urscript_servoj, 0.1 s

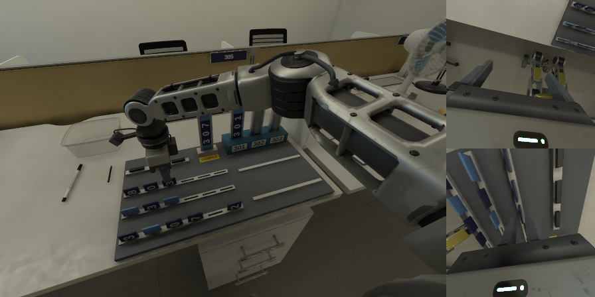R joints 93 4 -106 72 98 -76 -24, 479 25 69, 0 0 -100, 100 0 0, 18. L joints 143 79 -106 125 120 -113 50, 280 320 303, 0 0 -100, 0 -100 0, 110. Torso joints 321. Base. Head -18 42. Camera 120 -26 461, 71 -23 -67, -31 -95 0
servoj([1.6252, 0.0689, -1.8527, 1.2480, 1.7162, -1.3237, -0.4140]) # right
rq_move(214) # right
servoj([2.4913, 1.3816, -1.8560, 2.1808, 2.0870, -1.9709, 0.8810]) # left
rq_move(0) # left
set_torso([0.321])
set_base([0.000, 0.000, 0.0000])
set_head([-0.3131, 0.7340])

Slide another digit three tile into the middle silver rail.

servoj([1.6193, 0.0688, -1.8554, 1.2467, 1.7114, -1.3180, -0.4146]) # right
set_base([0.000, 0.000, 0.0004])
